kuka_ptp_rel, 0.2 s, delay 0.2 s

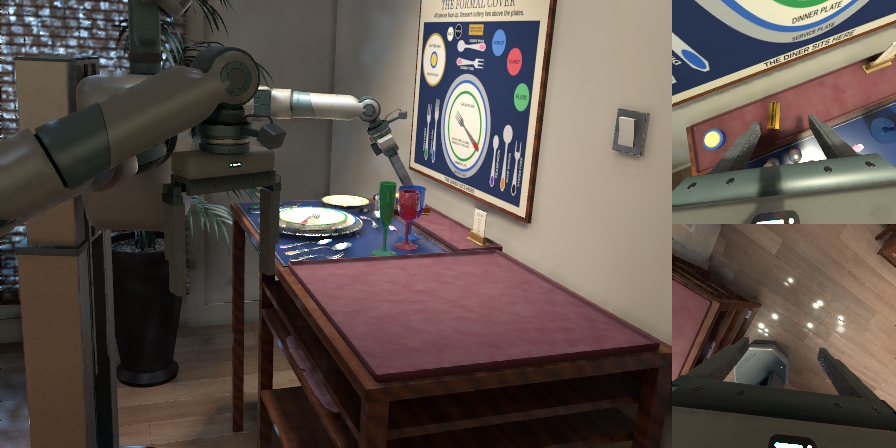R joints 108 105 -79 130 -74 115 -102, 275 -550 222, 0 0 -100, -77 -64 0, 128. L joints 84 74 -85 76 87 -58 4, 687 673 108, 51 1 -86, 3 -100 1, 90. Torso joints 655. Base. Camera 380 -1439 532, 4 97 -26, 100 -3 4

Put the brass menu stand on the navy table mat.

L: PTP_REL {A1 -0.02, A2 -0.23, A3 0.06, A4 -0.39, A5 0.00, A6 -0.27, A7 0.19}
